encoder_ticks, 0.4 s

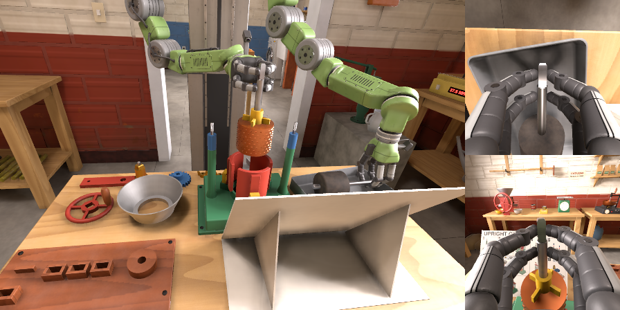R joints -49 -36 53 83 86 52 -28, 521 47 372, 100 9 -1, 9 -100 0, 5, tips 18 -11 146, 18 9 145, -18 12 145, -18 -13 146. L joints 30 14 34 32 149 95 -58, 505 451 59, 0 4 -100, 100 0 0, 8, tips 18 11 147, 18 -13 146, -18 -14 146, -18 14 146. Torso joints 790. Base. Camera 1051 -90 490, -85 14 -50, 13 99 5
1485,1634,2648,2995,3029,2645,1733,5,18,-11,146,18,9,145,-18,12,145,-18,-13,146,2386,2210,2437,2413,3747,3124,1392,8,18,11,147,18,-13,146,-18,-14,146,-18,14,146,790,0,0,2048

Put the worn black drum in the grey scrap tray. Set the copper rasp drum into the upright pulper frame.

1484,1633,2650,2997,3028,2646,1731,0,19,13,133,18,-27,120,-18,-22,125,-18,23,123,2386,2208,2439,2414,3747,3126,1391,17,19,18,146,18,-19,146,-18,-20,146,-18,20,146,790,0,0,2048
